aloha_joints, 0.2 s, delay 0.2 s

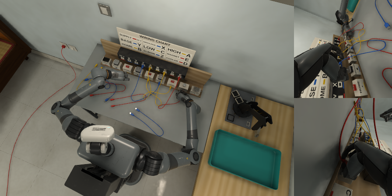R joints 24 51 -30 84 106 -35 -127, 678 -248 818, 83 11 -54, -13 99 0, 0, tips 15 33 107, 25 55 107, 6 44 66, -13 41 59. L joints 8 58 -6 133 68 -59 -40, 536 197 1006, 54 0 -84, -23 96 -15, 15, tips 18 -24 108, 26 -68 109, 6 -43 74, -13 -40 66. Torso joints 646. Base. Camera 95 -193 2108, 31 14 -94, 41 -91 0
[0.142, 1.008, -0.100, 2.326, 1.195, -1.032, -0.706, 0.16, 0.018, -0.024, 0.108, 0.026, -0.068, 0.109, 0.006, -0.043, 0.074, -0.013, -0.040, 0.066, 0.418, 0.889, -0.516, 1.474, 1.847, -0.611, -2.210, 0.00, 0.015, 0.033, 0.107, 0.025, 0.055, 0.107, 0.006, 0.044, 0.066, -0.013, 0.041, 0.059, 0.646, 0.000, 0.000, 0.000]

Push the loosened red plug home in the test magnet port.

[0.141, 1.007, -0.102, 2.325, 1.193, -1.030, -0.708, 0.16, 0.017, -0.024, 0.108, 0.026, -0.068, 0.109, 0.006, -0.043, 0.074, -0.013, -0.040, 0.066, 0.479, 0.985, -0.639, 1.552, 1.750, -0.567, -1.824, 0.00, 0.020, 0.048, 0.099, 0.024, 0.041, 0.099, 0.006, 0.045, 0.063, -0.013, 0.042, 0.057, 0.647, 0.000, 0.000, 0.000]
